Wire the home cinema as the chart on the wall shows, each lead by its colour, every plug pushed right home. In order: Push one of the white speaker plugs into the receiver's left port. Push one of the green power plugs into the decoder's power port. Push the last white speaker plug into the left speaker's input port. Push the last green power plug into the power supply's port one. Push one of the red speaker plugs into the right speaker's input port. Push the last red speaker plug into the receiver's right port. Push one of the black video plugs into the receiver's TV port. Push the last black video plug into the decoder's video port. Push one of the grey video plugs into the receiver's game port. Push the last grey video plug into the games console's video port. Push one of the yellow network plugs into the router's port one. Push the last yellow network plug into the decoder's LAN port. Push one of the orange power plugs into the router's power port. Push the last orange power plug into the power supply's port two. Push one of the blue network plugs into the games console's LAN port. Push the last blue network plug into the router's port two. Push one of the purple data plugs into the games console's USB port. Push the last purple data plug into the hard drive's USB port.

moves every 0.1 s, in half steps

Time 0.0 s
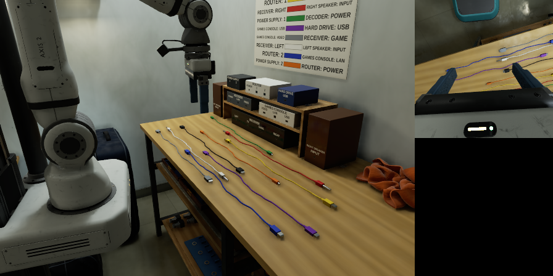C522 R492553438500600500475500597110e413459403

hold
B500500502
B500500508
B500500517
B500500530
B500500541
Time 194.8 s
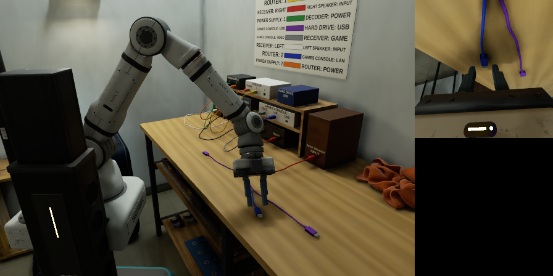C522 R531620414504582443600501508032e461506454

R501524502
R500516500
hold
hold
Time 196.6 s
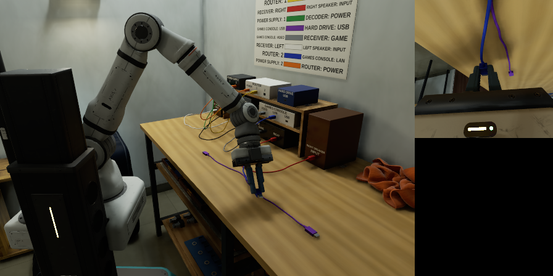C522 R532613422511582443598500519014e456503458

R505458591500460500500
R506464593500460500500
R506464593500460500500
R506464593500460500500
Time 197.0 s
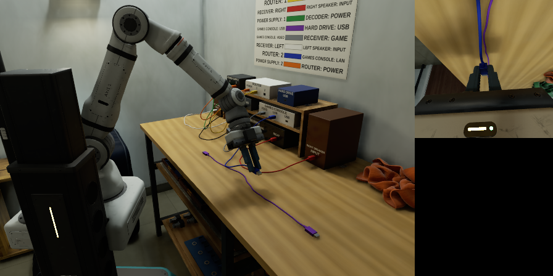C522 R533604443528581449588500548014e446498464

R506462593500458500500
R506462593501460502500
R504462594501460502500
R507464595502460499500
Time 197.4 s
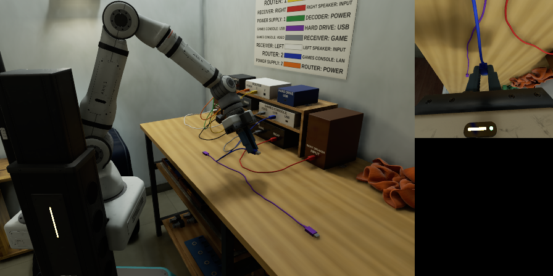C522 R534596463541582459570501571014e438495467

R504464594502460499500
R504462594500460500500
R504462594500458500500
R505462596500458500500
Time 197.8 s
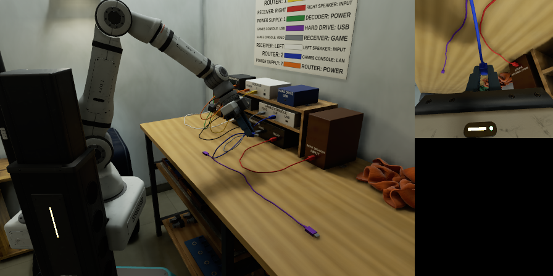C522 R535589482551582472547501588014e431493469

R503462597502460499500
R503462597502460499500
R502462595500460500500
R502462595500458500500
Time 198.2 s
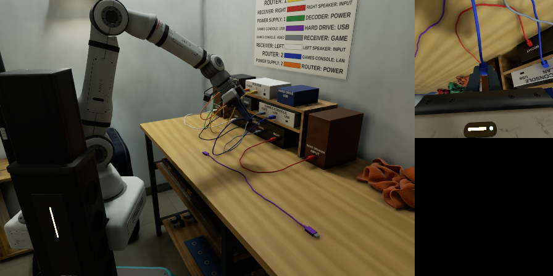C522 R536581502557581487520501598014e428492471

R502464595500458500500
R501464596502460499500
R501462597503460501500
R501462597500460500500
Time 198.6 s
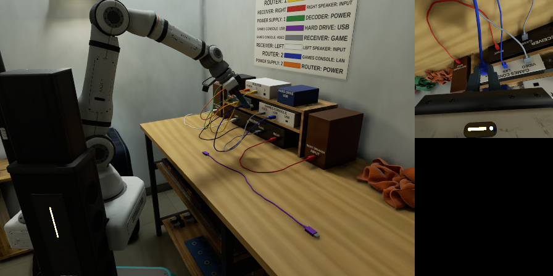C522 R536575519558582502495500600014e428492473

R501462596500458500500
R501464597500458500500
R507468595502460499500
R525488590502468499500
